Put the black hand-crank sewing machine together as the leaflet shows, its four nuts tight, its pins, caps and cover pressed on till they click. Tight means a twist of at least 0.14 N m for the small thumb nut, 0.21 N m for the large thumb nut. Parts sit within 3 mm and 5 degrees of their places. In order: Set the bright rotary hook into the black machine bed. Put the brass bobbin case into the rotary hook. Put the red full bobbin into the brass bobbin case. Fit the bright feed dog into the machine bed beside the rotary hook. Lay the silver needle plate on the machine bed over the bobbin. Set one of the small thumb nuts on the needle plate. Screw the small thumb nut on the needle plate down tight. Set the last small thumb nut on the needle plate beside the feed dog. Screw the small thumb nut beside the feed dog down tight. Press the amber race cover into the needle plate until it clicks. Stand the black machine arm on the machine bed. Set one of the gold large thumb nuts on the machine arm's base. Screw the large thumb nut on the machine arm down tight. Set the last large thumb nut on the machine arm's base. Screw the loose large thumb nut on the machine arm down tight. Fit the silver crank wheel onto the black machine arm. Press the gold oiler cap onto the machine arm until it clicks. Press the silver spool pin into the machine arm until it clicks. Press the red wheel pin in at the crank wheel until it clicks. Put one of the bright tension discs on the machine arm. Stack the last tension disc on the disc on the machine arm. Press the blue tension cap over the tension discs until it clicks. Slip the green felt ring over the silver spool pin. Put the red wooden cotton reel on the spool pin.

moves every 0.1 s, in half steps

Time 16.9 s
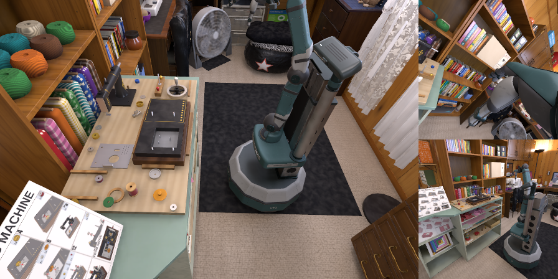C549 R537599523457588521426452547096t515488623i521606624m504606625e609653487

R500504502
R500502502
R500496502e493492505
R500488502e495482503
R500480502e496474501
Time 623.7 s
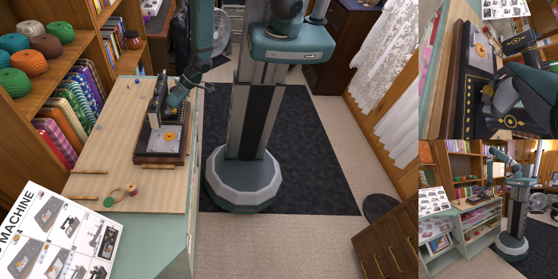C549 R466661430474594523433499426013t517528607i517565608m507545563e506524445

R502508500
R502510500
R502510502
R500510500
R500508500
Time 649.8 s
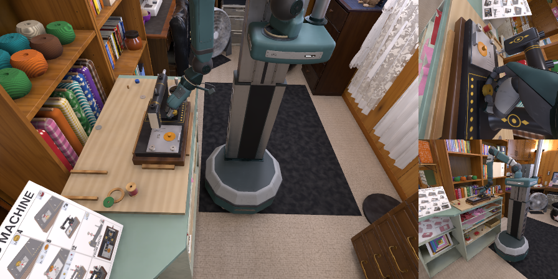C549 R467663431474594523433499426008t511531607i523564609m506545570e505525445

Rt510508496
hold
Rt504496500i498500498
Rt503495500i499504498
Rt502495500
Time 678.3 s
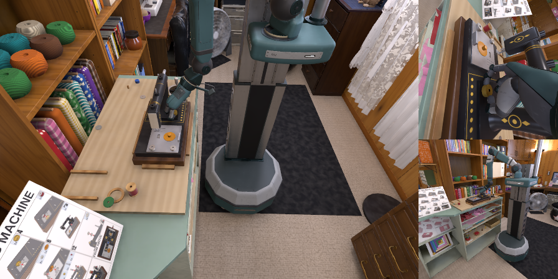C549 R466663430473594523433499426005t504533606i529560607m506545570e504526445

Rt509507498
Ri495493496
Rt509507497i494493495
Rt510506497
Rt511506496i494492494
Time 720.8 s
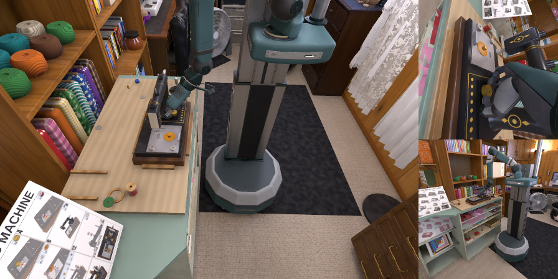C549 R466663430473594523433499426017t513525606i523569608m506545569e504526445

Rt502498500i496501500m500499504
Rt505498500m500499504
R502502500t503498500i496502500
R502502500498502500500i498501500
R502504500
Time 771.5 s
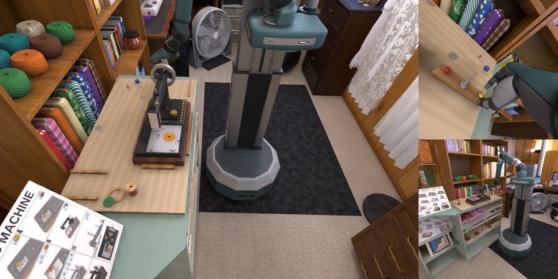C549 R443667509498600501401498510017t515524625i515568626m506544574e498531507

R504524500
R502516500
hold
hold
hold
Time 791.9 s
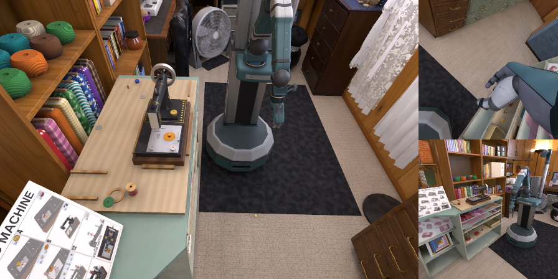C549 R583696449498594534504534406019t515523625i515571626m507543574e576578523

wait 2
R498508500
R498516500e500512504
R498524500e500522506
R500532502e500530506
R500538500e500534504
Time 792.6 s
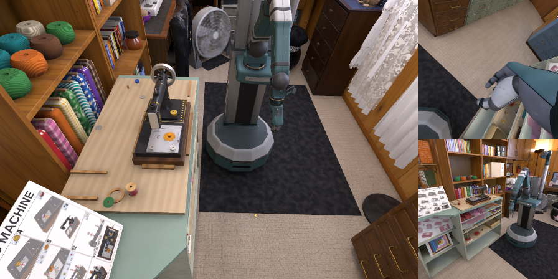C549 R583701449498594534504534406019t515523625i515571626m507543574e576582523

R498546500e500540502
R498552500e500544500
R500556502e500544498
R500550502e500542500
R498544500e500540504
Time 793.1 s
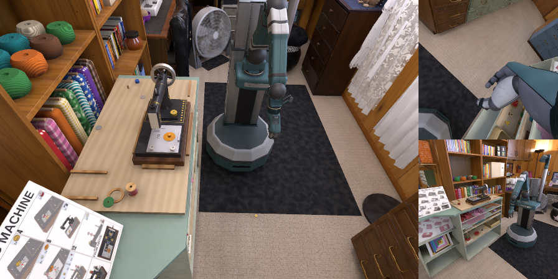C549 R583713450498594534504534406019t515523625i515571626m507543574e576594522

R498542500e500540506
R498544500e500542504
R500546500e500542504
R500546500e500542504
R500548502e500542502
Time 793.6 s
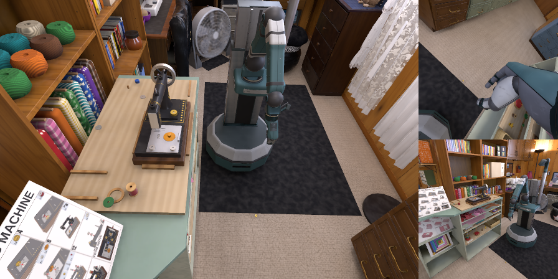C549 R583725449498594534504534406019t515523625i515571626m507543574e576605522

R498546502e500540504
R498542500e500540504
R498540500e500540506
R500544500e500540504
R500546500e500542502
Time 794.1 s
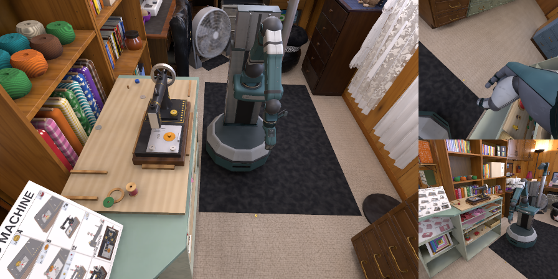C549 R583736450498594534504534406019t515523625i515571626m507543574e576616522

R498544500e500540504
R498542500e500540506
R498544502e500542504
R500548500e500542502
R500546500e500542502
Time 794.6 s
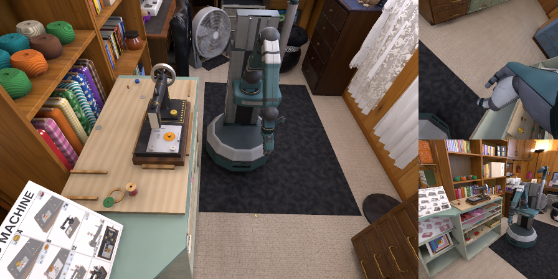C549 R583746450498594534504534406019t515523625i515571626m507543574e576628522

R500546500e500542504
R498544502e500542506
R498546502e500542504
R500544500e500540504
R500546500e500542502
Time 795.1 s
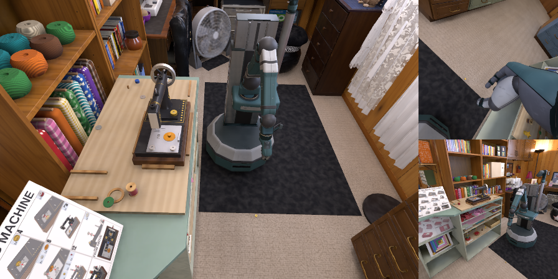C549 R583759450498594534504534406019t515523625i515571626m507543574e576639522

R500546500e500542504
R498544500e500542504
R498544500e500540504
R498542500e500540504
R500544500e500540504
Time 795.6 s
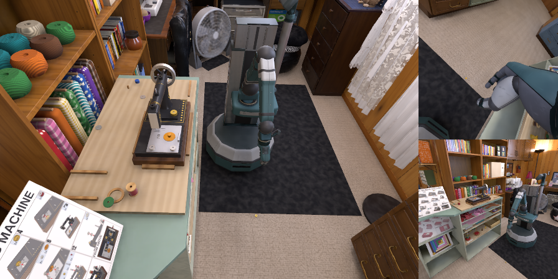C549 R583770449498594534504534406019t515523625i515571626m507543574e576650522

R500540500e500540506
R500534502e500538510
R500526502e500530512
R500518500e500518508
R498510500
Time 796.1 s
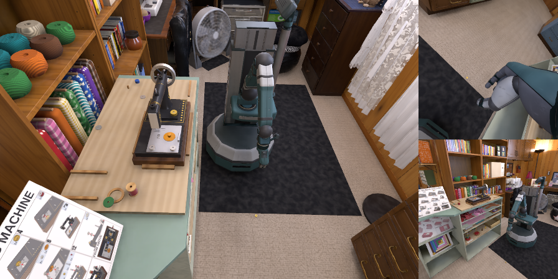C549 R583777450498594534504534406019t515523625i515571626m507543574e576659523

R498506500
hold
hold
R500502500
E635500
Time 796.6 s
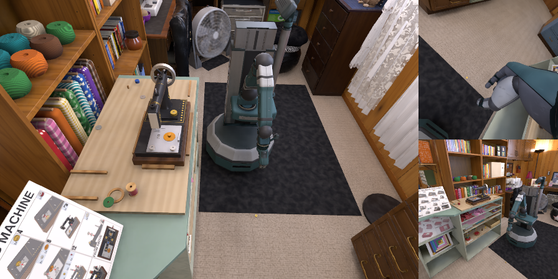C549 R583778450498594534504534406019t515523625i515571626m507543574e576659523

hold
hold
hold
hold
hold
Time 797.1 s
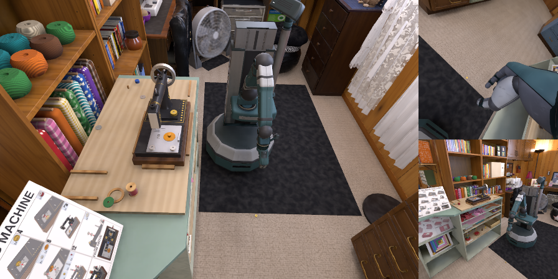C549 R583778449498594534504534406019t515523625i515571626m507543574e576659523

hold
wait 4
R500504500t500502500i500497500
R501514498497496501500t500506500i500493500
R504528495495490502500
R508542493491484505500t500506500i500493500
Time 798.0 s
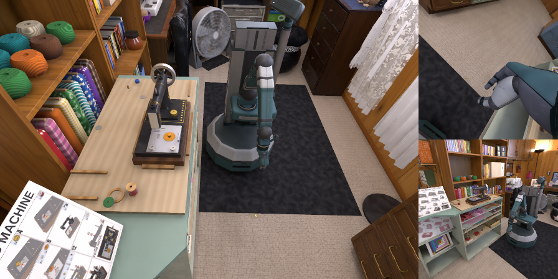C549 R583780449496594533507533406012t515527625i515566626m507543574e576660521

R510552489487480505500t500505500i501493500
R512564488484476506500t500505500i501493500
R513572486483474508500t500505500i501493500
R513576486482474509500t500505500i501493500
R514576484481474508500t500505500i501493499
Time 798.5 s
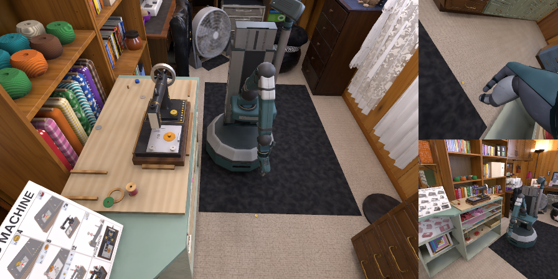C549 R586797445485597518526522406000t515535625i516556626m507543574e578667511

R515576487481474508500t500505500
R515578487480474510500t500505500
R515578487481474511500t500506500
R516578485481474511500t500504498i500497499
R516578485479474512500t501508497i501492497m500500498
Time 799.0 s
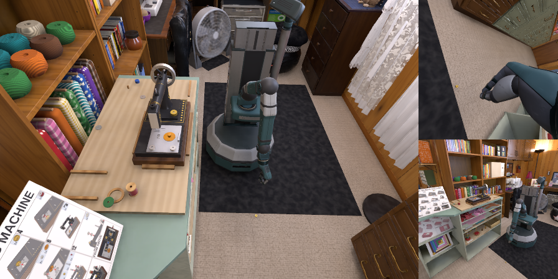C549 R588814441475597500544511411000t515540625i517552626m507543574e582680496

R515580487479474512500t500504498i500494498m500500497
R515580487479476512500m500500497
R513580486479476512500m500500497
R514580484480478515500i501495499m500500497
R516580485480478515500
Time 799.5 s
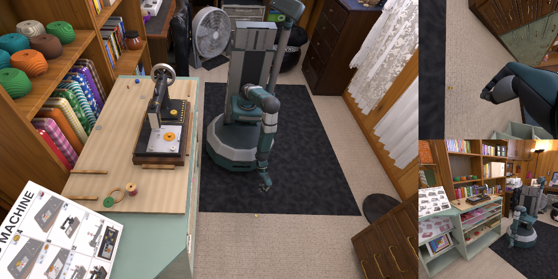C549 R592837435466590474564502423000t515540624i517551625m507543570e586701484

R516580485478478514500i501496499
R515582487477478516500t501503499
R514588484477480516500
R514594484480480515500
R510598483482484514500
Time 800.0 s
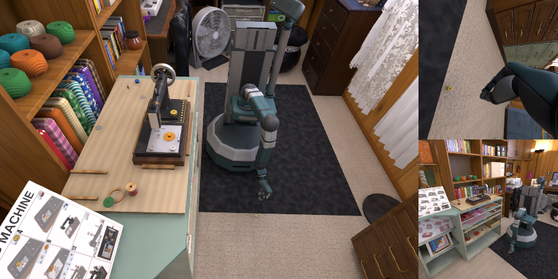C549 R595858430461578451577498436000t515539625i517550625m507543569e590728478

R507598486483488512500
R503586488488492507500t500504498
R501572489
R500552491
R498536495
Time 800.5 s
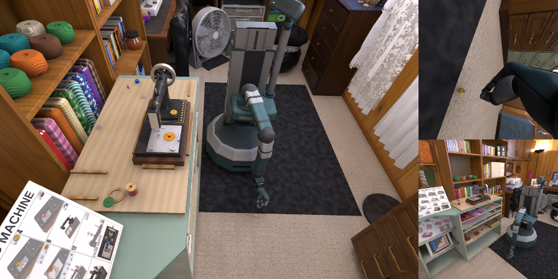C549 R596877427459571442581498441000t515539624i517550625m507543569e590752479

R499518497i500498499
hold
R502502501500500500500t500504499
hold
hold
Ri501497499
hold
hold
hold
hold
Rt500503499
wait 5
Ri500498499
hold
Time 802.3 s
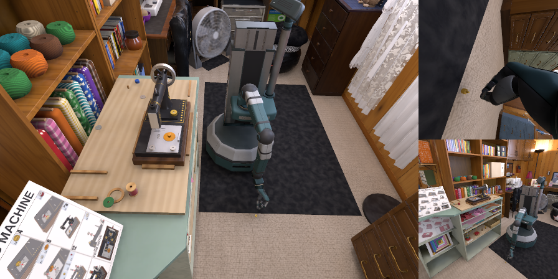C549 R596880427459571442581498441000t515539624i517551625m507543569e590754479

R501506498
R502516496
R502526496
R502532496
R502534496
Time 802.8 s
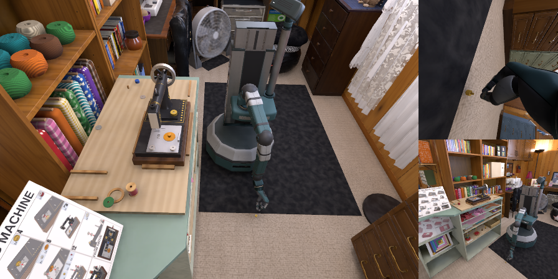C549 R596886426459571442581499441000t515539624i517551625m507543569e590758481

R503534495
R503532495
R503532495
R500528491
R495520487
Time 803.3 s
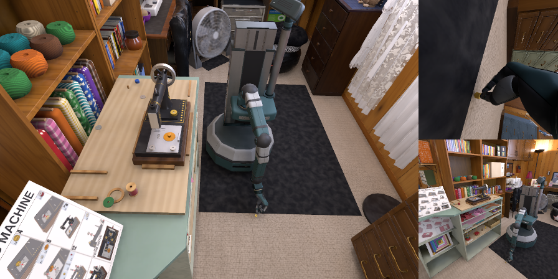C549 R596893424459571442581499441000t515539624i517551625m507543569e589767483

R493510488500502500500
R494504488498502499500
R495502491
R494502493500502500500
R494502493
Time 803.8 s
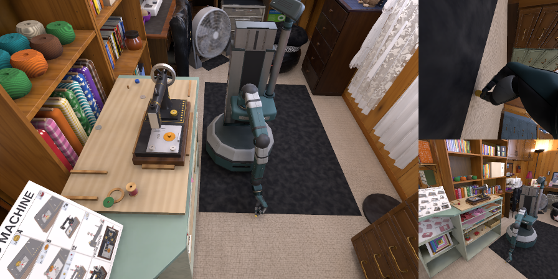C549 R594894421458571443580498440000t515540624i517551625m507543569e588769484

R494502493
R496502494t501506498i501494498
R496502494500502500500t502510497i502490497m500501498
R494502493m500500497
R494502493t501510497i501490496m500500497
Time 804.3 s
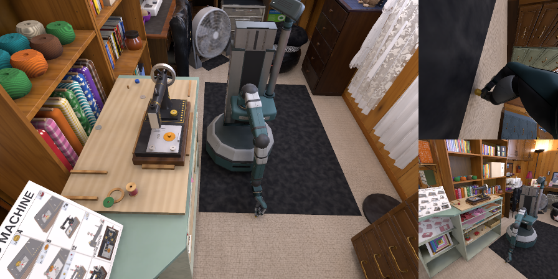C549 R593894419458571443579498439000t515541624i518550625m507544567e587769484

R494504493500502500500m500500497
R494504493i500490496
R495504496t501507498i501493498m500500497
Rt501502499i501497499m500501499
Ri501497499m500500501
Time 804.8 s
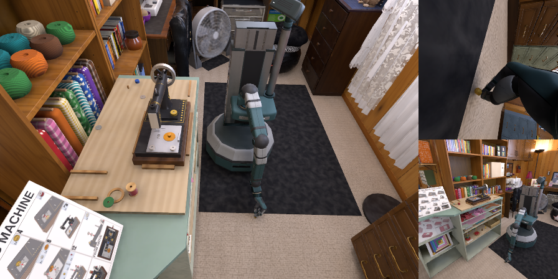C549 R592894418457571443579498439000t514540624i517551625m507544563e587770484

R500502500m500500503
Rm500500503
Rm500500503
Ri500498499
hold
hold
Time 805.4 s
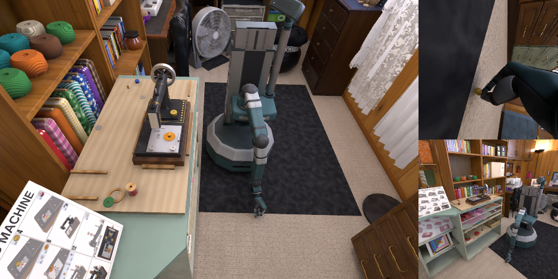C549 R592894418457571443579498439000t514540624i517551625m507544568e587770484

Ri501497499
hold
hold
hold
R497504496
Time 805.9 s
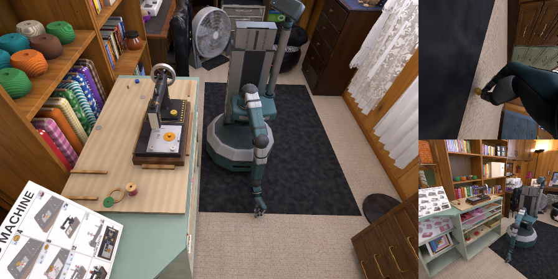C549 R592894418457571443579498439000t514540624i518551625m507544568e587770484

R495504496
R494502495
R494502495500502500500
R494504495
R494504495
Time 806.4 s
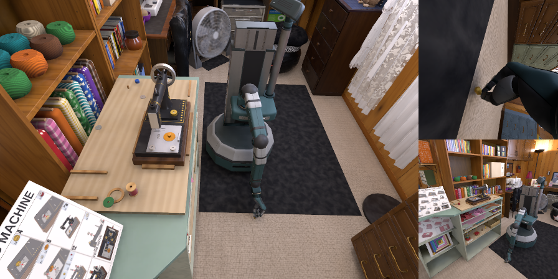C549 R591894417457571444578499438000t514540624i518551625m507544568e586770484

R494502493
R496500494
hold
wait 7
Rt501501500i500499500m500500501
Rt501494500i499506501m500500503
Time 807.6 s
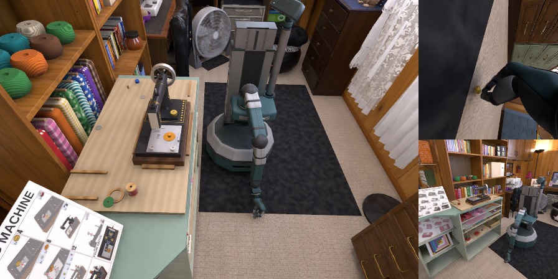C549 R590894416456570444578499438000t514539624i518552626m507544568e585771484

Rt500486500i498516501m500500505
Rt500484500i497521501m500500505
Ri499514500m500500504
Rt500494500i499506499
Ri500501499
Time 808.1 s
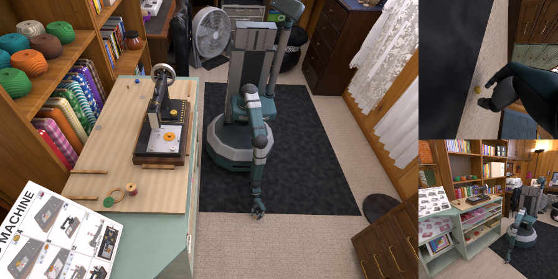C549 R590894416456570444578499438018t515523624i515570626m507544574e585771484

Rt500500501
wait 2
R500502500
R501506503t501501500
R504508506
R504510506
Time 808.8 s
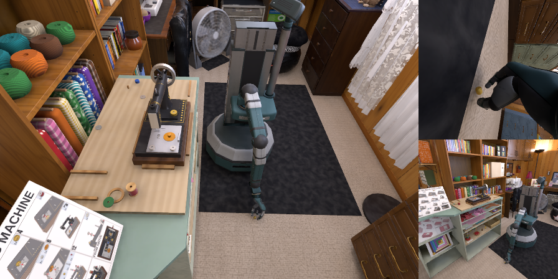C549 R590895417457570444578499438018t515524625i515570626m507544574e585771484

R504510506
R504512506
R503512504
R502512501
R500512500
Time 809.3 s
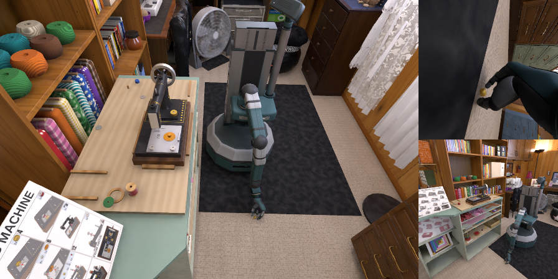C549 R591898418457571444578498438018t515524625i515570626m507544574e586774486

R500512500
R500510500
R502508501
R500502500
hold
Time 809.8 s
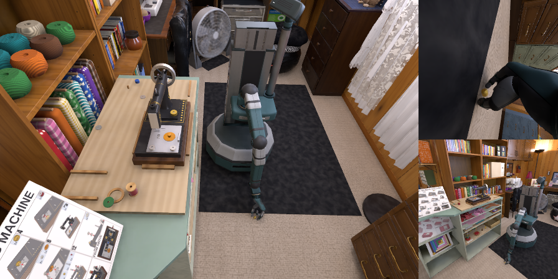C549 R591899418457570444578499438017t514525625i515570626m507544574e585775486

Rt502500500i500499500
hold
Ri499500500
Rt502500500
R502502501t502505500i500496500
R504502502t501505500
R503502504500500500500t501505500i500495500
Rt500505500i500495500
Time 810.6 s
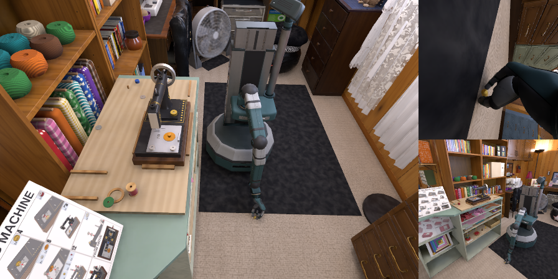C549 R591898419457571444579499438011t514529624i515566626m507544574e586775486

Rt500505500i500496500
R501502498500500500500t501504500i501495500
Rt501505500i501495500
Rt501505500i501495500
Rt501502499i500498499
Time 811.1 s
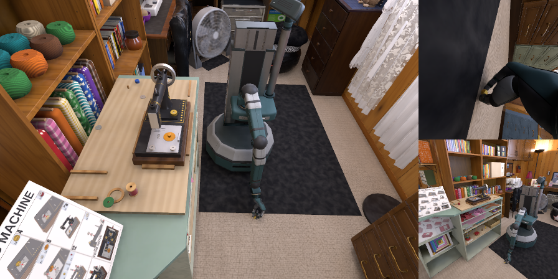C549 R591898418457571444579499438004t515534625i516561626m507544574e586775486

Rt501506498i501493498m500500499
Rt501509496i501490496m500500497
Rt501506498i501493498
Rm500500497
Rm500500497
Rm500500497
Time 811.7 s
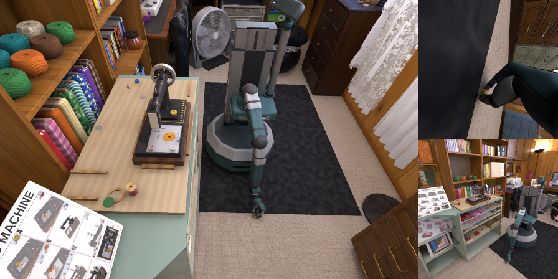C549 R591898418457571444579499438003t515534624i516560625m507544571e586775486

R500500500m500500497
R500492500
R500482500m500500497
R500474500
R501472498
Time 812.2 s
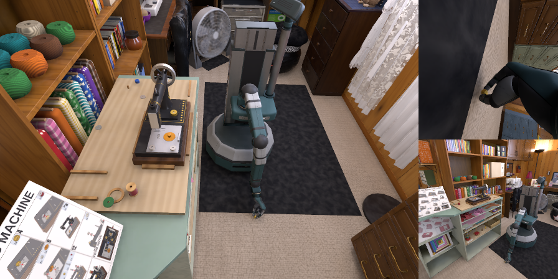C549 R591896419457571444579499438004t515534624i516560626m507544567e586771484

R501472498
R500472500
R498474499
R498480499
R498490499
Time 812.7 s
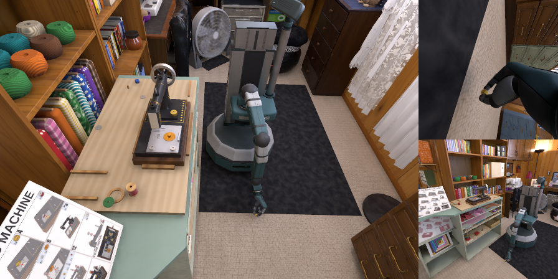C549 R591888419457571444579499438004t515534624i516560626m507544566e586763481

hold
hold
hold
hold
R500486500
R500468500
